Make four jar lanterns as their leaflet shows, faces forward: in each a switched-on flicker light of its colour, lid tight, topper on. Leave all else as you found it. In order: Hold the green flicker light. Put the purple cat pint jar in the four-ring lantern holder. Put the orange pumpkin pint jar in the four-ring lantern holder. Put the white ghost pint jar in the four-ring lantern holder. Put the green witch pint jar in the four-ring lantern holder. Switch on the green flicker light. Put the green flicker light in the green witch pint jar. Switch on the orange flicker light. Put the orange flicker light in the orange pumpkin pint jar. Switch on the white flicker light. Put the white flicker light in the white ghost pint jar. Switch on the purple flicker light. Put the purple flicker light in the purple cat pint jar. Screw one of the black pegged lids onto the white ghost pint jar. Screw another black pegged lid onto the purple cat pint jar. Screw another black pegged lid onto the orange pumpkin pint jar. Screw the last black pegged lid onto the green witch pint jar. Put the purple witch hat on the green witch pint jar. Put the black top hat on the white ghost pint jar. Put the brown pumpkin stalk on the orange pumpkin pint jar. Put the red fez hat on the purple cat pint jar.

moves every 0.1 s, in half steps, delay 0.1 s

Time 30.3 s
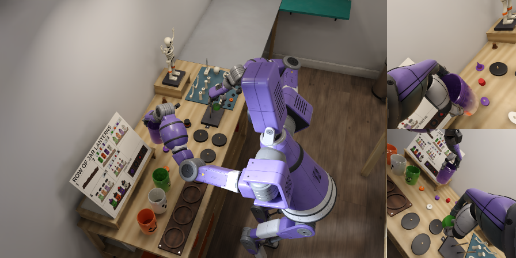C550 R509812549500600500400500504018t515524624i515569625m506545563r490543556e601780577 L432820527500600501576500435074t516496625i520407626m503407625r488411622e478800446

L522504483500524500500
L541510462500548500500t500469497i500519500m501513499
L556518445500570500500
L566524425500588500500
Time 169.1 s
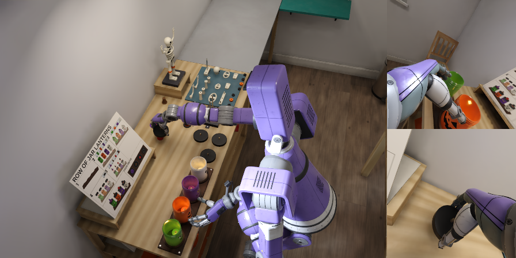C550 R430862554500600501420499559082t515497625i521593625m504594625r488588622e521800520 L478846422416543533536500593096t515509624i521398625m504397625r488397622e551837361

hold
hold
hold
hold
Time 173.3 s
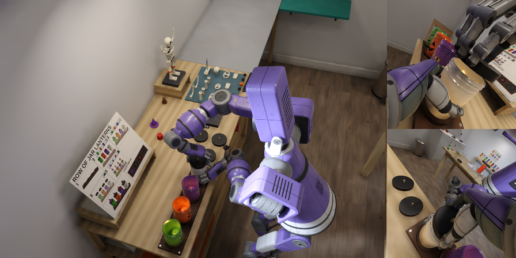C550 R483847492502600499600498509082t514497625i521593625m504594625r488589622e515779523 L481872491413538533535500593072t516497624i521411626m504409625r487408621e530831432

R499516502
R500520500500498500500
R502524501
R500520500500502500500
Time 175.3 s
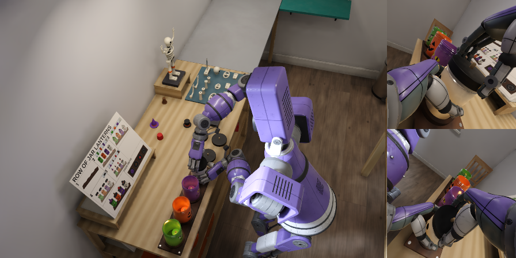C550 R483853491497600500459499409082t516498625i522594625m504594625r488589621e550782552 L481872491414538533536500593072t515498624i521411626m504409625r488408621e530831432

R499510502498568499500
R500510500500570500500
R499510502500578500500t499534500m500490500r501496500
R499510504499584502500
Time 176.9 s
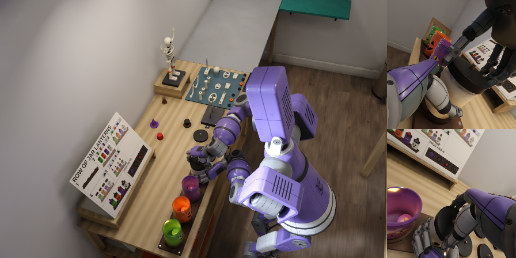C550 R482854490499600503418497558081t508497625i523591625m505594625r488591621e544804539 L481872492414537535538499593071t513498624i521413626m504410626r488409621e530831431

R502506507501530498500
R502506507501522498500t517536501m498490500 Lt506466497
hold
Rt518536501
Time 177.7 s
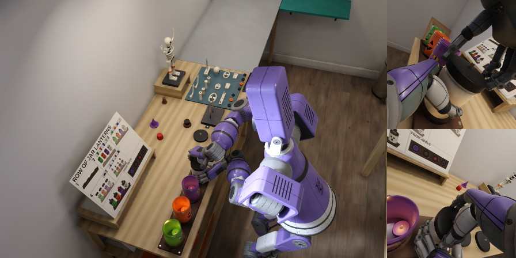C550 R482854490499600503430497571081t514496625i522591626m504594626r488590621e541807535 L480872492414537536539500592070t514497624i522413626m504411626r487409622e530831431

Rt504511502i498494500m500497500r500498500 Lt502489500i500505500m500503499r500502500
Rt499500500i500501500m500501500r500501500 Lt499500500i501500500m500499500r500499500
R502506505t500499500 Lt500501500i500499500
Ri500502500m500502500r500503500 Lt500501500i500498500m500498500r500498500
Rt500501500i500502500m500503500r500503500 Lt500501500i500498500m500497500r500497500
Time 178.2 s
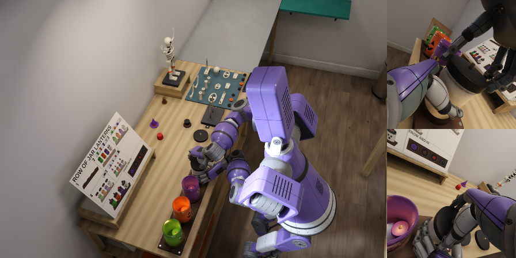C550 R482854491499600503432497573087t514492624i523593625m504595626r488591621e541808534 L481872491414538534537500593074t514500624i522412626m505410626r487408622e530831431

Rt500499500i499506500m500507500r500506500 Lt500503500i500495500m500495500r500495500
Rt501498499i499511499m500510500r500514500 Lt501509500i499489500m500490500r500490500
Rt501497499i499509499r500512500 Lt501511499i499490500m500490500r500490500
Rt501497499i499505499 Lt501505500i499493500r500495499
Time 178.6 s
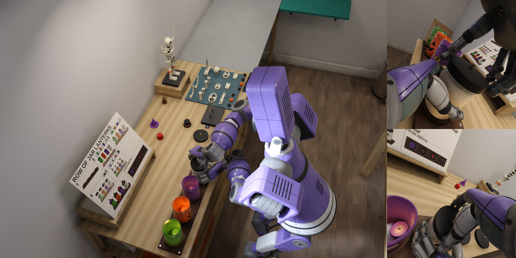C550 R482854491499600503433497574096t514490623i522601625m504602626r488599622e541808534 L481872491413538533536500593086t514505624i522404626m505403626r487401622e530831432

Rt501498500 Lr500500499
hold
Lt501497501
Lt501495502i500501501m499501500r500504500
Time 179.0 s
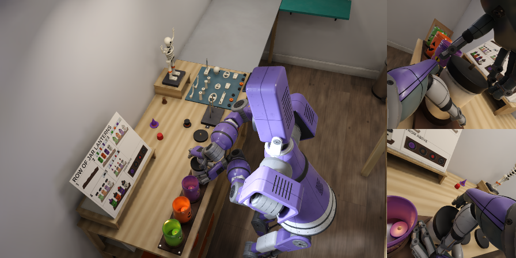C550 R482855491499600503433497574096t515487623i521606624m504606626r488606621e541808534 L481872491413538533535500593096t514511623i521398625m505397626r487397621e530831432

Lt501488503i500505502m500503500
Lt500483503i500509502m500505500
Lt500491502i500506501m500502500
Lt500495502i500505502m500499500
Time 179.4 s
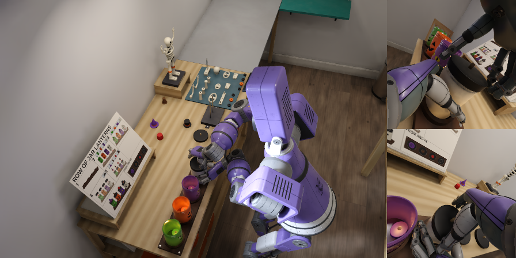C550 R482855491499600503433497574096t516488623i521606624m504606626r488606621e541808534 L481872491413538533535500593095t515508624i521397625m504399626r487400621e530831432

Lt501496502i500504501
Lt501498501i500502501m500498500
Lt500501500i500499500m500498500
hold
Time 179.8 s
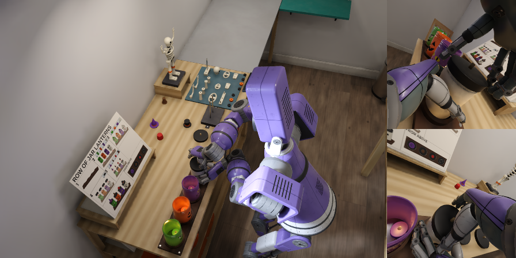C550 R482855491499600503433497574096t516487623i521606624m504606626r488606621e541808534 L481872491413538533535500594094t515508624i521399626m504399626r487401621e530831432

Lt499502499
Lt500501500m500499500
hold
Lt500499500r500496500
R500490500500490500500
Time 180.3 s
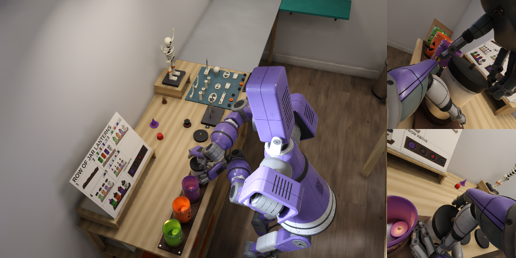C550 R482855491499600503433497574096t516487623i521606624m504606626r488606621e541808534 L481872491413538533536500593096t515510624i521397625m504397626r487401621e530831432

R499480502500478500500
R500464511500462500500
R503458525501452498500e537446558
R505462553498448499500e564432573 L504494500
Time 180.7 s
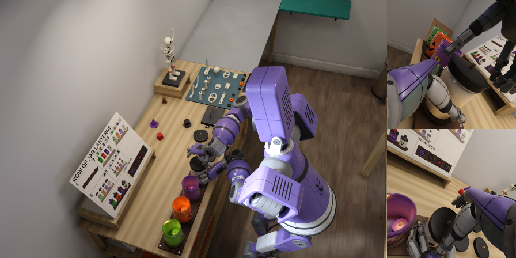C550 R482849492499600503420497560096t516487623i521606624m504606626r488606621e543805538 L481872491413538533536500593096t515509624i521397625m504397626r487397621e530831432

R506478582498452499500 L510484497
R508494611498460499500 L517464494i500499499
R509506624498468499500 L524446492499502502500
R509516635498472499500 L535428488499508502500i500499499
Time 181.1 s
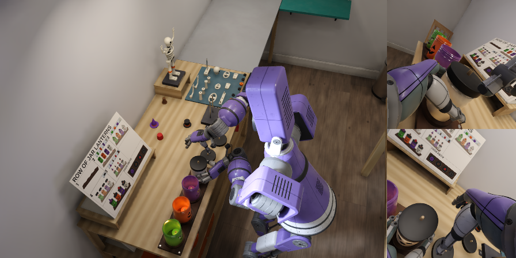C550 R483846510499600503405498531096t516487623i521606624m504606626r488606621e559792552 L483867491414538533536499593095t515509624i521399626m504397626r487397621e530832430

R511518636498474499500 L538414481497514501500e509526445
R510516637498474499500 L529408464497520503500e510532425
R510518633498474499500 L514412443494524504500i500496499e498530411
R508528626498474499500 L491432419490520503500e494530395
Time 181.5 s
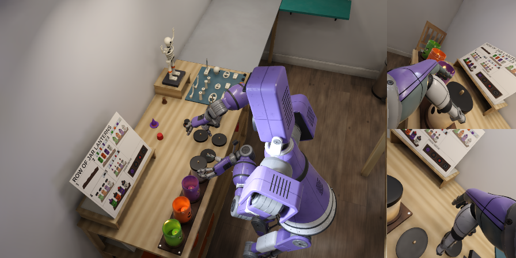C550 R485849538500600501401500512096t516487623i521606624m504606626r488606621e577782558 L490850486418538542546501589094t515509624i521402626m504397626r487397621e530837419

R507540608498474499500 L470458402490512505500e510526388
R506562578500476500500 L459498402494496510500e536520403
R504580551500476500500 L455530411497482512500e551514430
R504588527500478500500 L455564439503474508500e544508470
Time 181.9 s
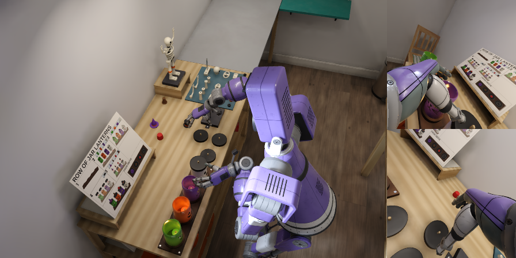C550 R486857556500600500400500497096t516487623i521606624m504606626r488606621e579780558 L486843469420539546552507585096t515509624i521397625m504397626r487397621e532842397

R500574511500484500500 L457584472509474504500e522502509
R500548500502490501500 L460590499512480498500e505498530
R499526497 L461588512509488493500e497496535
R500508500500498500500 L466574515506494491500e490496530
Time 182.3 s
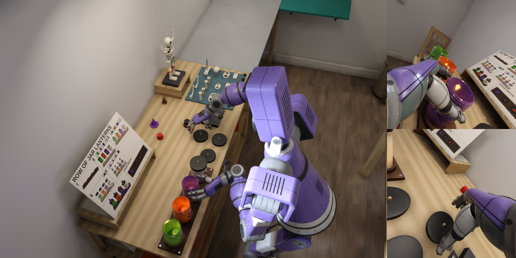C550 R487872560500600500401500484096t516487623i521606624m504606626r488606621e574787556 L476860461412535533536503593096t515509624i521397625m504397626r487397621e538843396

L474558511
L480540507
R501500498 L488524504
hold
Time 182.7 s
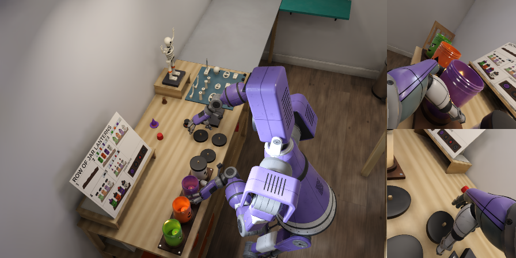C550 R487873560500600500401500484096t516487623i521606624m504606626r488606621e573788556 L470871464413537532535501594096t515509624i521397625m504397626r487397621e536843402

L499504502
hold
hold
Li501501500
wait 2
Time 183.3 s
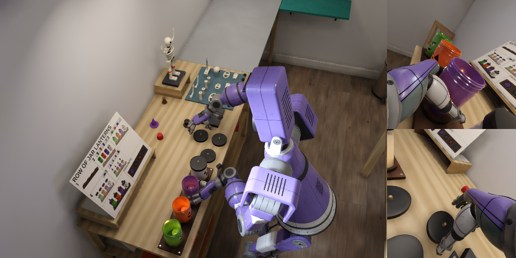C550 R487873560500600500401500484096t516487623i521606624m504606626r488606621e573788556 L470872464413537532535500594096t515508624i521398625m504397626r487397621e536842402

Li500499500
hold
hold
hold
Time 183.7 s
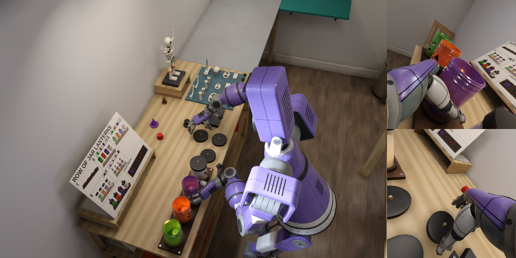C550 R487873560500600500401500484096t516487623i521606624m504606626r488606621e573788556 L470872464413537532535500594096t515508624i522396625m504397626r487397621e536842402

R502506501 Lt500495501i499500500m500501500r500503500
R502512501 Lt500493501m500504500r500506500
R503526499 Lr500506500
R503536499t499507502i500497501m500498500r500497500 Lt500496500m500504500r500506500
R502542501t499510502i500495502m500495500r500495500 Lt500497500m500504500r500506500
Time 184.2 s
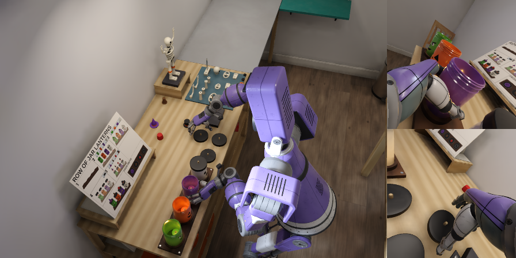C550 R487874560500600500401500484096t516487623i521606624m504606626r488606621e573789555 L470872464413537532535500594090t515503625i521396625m504400626r487401621e536842402

R500540500t500508501r499495500 Lt500497500m500504500r500506500
R500526500t500504500i500496500m500496500r499495500 Lt500496500m500504500r500506500
R500516500t500503500m500496500r500495500 Lt500499500m500504500r500501500
R499506502502500501500t500502500i500505499m500496500r500495500 L501500503t500501500m500504500
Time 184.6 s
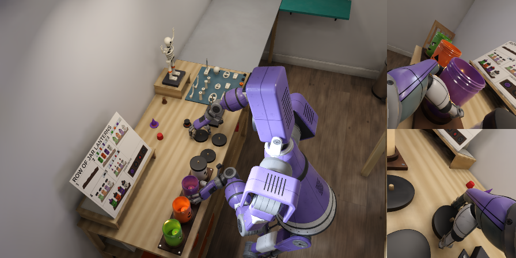C550 R487883559500600500401500484088t515497625i521599626m504601626r487600621e571794553 L470872464413538532535500594084t515499625i521396625m504405626r487408621e536842402

Rt500499500m500496500r500495500 Lm500505500
Rt500499500m500496500r500495500 Lt500499500m500500499r500499500
Rt500506501i499500500m500499500r500501500 L500500500t500486500i500507502m500503499
Rt501521501i499492502m500496500 Lt501472499i500515503m500507499r500501501
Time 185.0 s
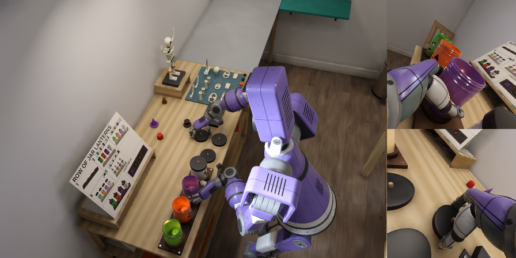C550 R487884560500600500401500484089t515496624i521602626m504597625r487593621e571795553 L470872464413537532535501594083t515500624i521396625m504408625r487407621e536842403

Rt501534499i500484503m500492500 Lt502464497i500520504m500511500r500504501
Rt501535498i500482503m500487500 Li500515503m500512500r500506500
Rt501534497i499481503m500484499r500499500 Lt502464495i500516502m500514499
R500496500i499481503 Lt502463495m500512499
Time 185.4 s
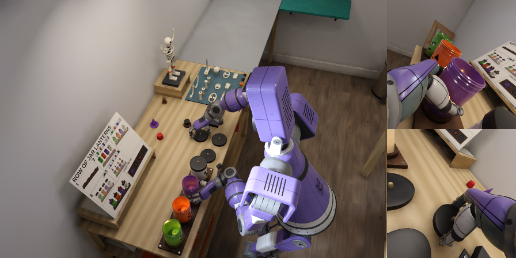C550 R487884560500600500401500484082t515502625i521600626m504598625r487596621e571795553 L470872464413537532535500594077t515497625i521401626m504409625r487408622e536842403

R500490500500498500500 Li500515502r500505500
R499474491500490500500
R497454480500476500500
R493432463500456500500
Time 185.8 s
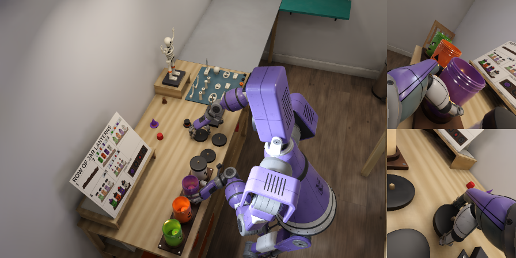C550 R487882559500600500402500481082t516502625i521600626m503598625r487595621e571793554 L470872464413537532535501594075t515497625i520405627m504409625r487408621e536842403

R490414444500434500500e493472508
R487400428498416499500e478472506
R486396421498406499500e461476502 Lt501463495i500511502m500513499r501506500
R484400414498402499500e444484495
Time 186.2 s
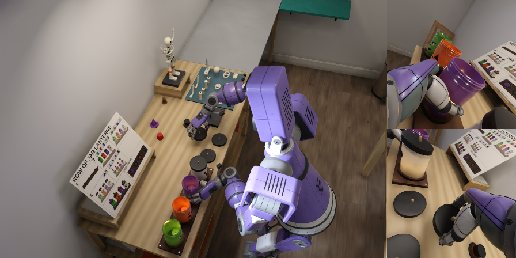C550 R485865549500600501419500442082t516502625i521600626m503598625r487595621e570788555 L470872464413537532535501594075t515497625i520405627m504409625r487408621e536842403

R482404409497400501500t500533497m501484500e427484488
R482426403498402499500e412490478
R481448391499402497500e399496467
R479470380499402497500e389502454
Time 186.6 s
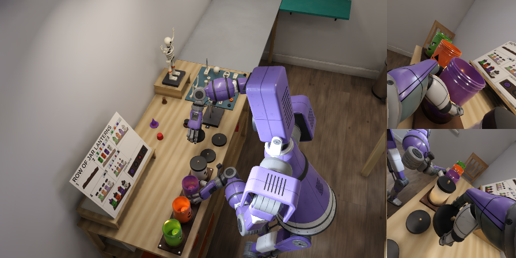C550 R482846530498600500475499403082t515502625i521600626m504598625r487595621e557785553 L470872464413537532535501594076t515497625i520403627m504409625r488408621e536842403

R478488375499404497500e386506440
R478496371498404499500e384506424
R479500373500408500500e389504411
R478506375501410498500e394502398
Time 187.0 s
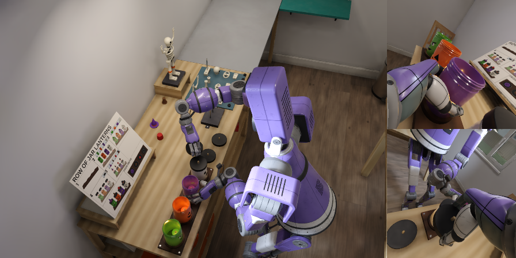C550 R478842505500600498542499409082t515502625i521600626m504598625r487595621e535786542 L470872464413537532535501594076t515497625i520403627m504409625r488408621e536843403

R480510382501414498500e404500389
R480512382500416500500
R481510391500422500500
R485512406500432500500e444484385
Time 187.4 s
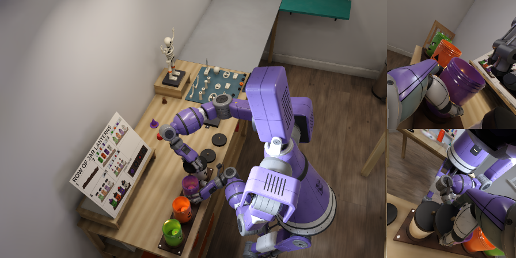C550 R474844480501600499588498452082t515502625i521600626m504598625r487595621e515786519 L470872464413537532535501594076t515497625i521403627m504409625r488408621e536842403

R488510427500446500500e459480407
R491506453499464502500e477486437
R497506475500482500500
hold
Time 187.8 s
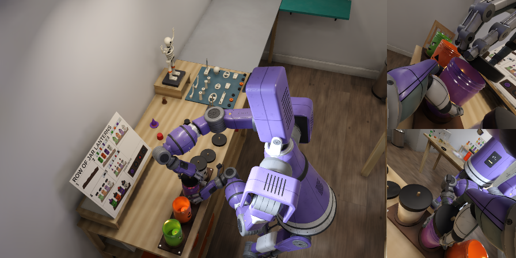C550 R472846464502600499600498490082t515502625i521600626m504598625r487595621e506784499 L470872464413537532535501594076t515497625i521403627m504409625r488408621e536842403

hold
R500500500499500502500
hold
hold
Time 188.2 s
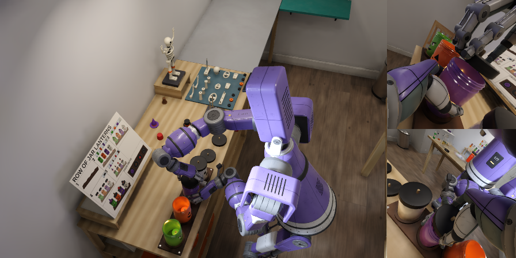C550 R472846463502600499600498493082t515502625i521600626m504598625r487595621e506783498 L470872464413537532535501594076t515497625i521403627m504409625r488408621e536842403

R499502502501496498500
R499504502503492499500
R499508502503488499500
R499510502502486501500
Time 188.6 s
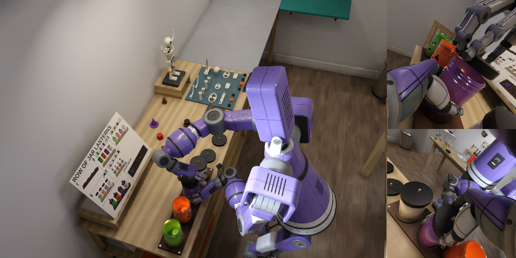C550 R471846464502600500600498496082t515502625i521600626m504598625r487595621e505783497 L470872464413537532535501594076t515497625i521403627m504409625r488408621e536842403

R499516502500490500500 Lt500463495i500512502
R499518502500494500500
R500522500
R500524500
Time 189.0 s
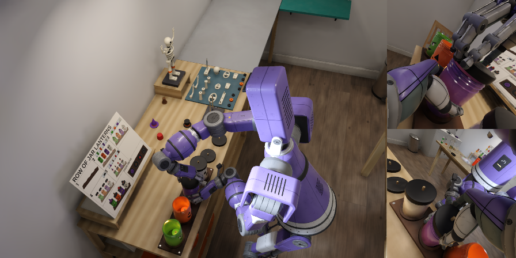C550 R471849464502600500600498503082t515502625i521600626m504598625r487595621e505785495 L470872464413537532535501594075t515497625i520403627m504409625r488408621e536842403

R500520500500502500500t500533497i498481502m502484499
R500514500500508500500
R500508500500524500500
R502508501500546500500
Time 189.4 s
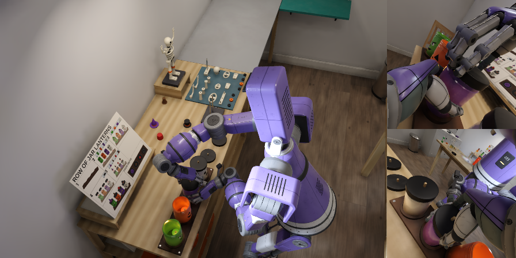C550 R471853464502600501600498502082t514502625i521599626m505598625r487595621e506787493 L470872464413537532535500594075t515497625i520403627m504409626r488408621e536842403

R501508503500572500500
R501508503500592500500e526516577
R501508503498606499500e539516597
R501508503498614499500t503533498e552520607
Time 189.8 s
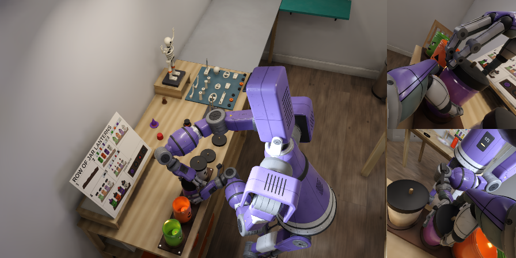C550 R472853464501600500594499466082t514502625i521599626m505598625r487595621e509789504 L470872464413537533535500594075t515497625i521403627m504409626r488408621e536842402

R501508503498618499500e567522608 L500500500500500500500
R502508501498616499500e574518600
R504508501498616499500e575512592
R503508503497612501500e571502577 Lt500463495i500510502r500507501
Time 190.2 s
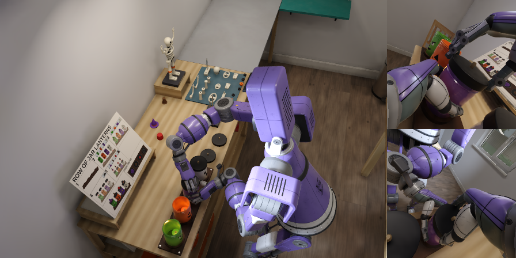C550 R472853464501600499533499405082t515502625i521599626m505598625r487595621e521792525 L470872464413537533536500593075t515497625i521403627m504409626r488408621e536842402

R501508503499604502500
R502508501498594499500e548500542
R503508499498588499500e549536524 Lr500505500
R503508497497592501500e557578503
